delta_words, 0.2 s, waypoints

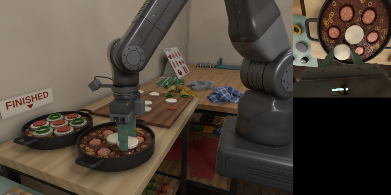R -53 259 475, 0 100 0, 22 0 97, 57. Base. Camera 320, 0 29 96, 100 1 0

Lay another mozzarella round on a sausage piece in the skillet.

R down 1 away 1 tipaway 0 close 1 B500500500
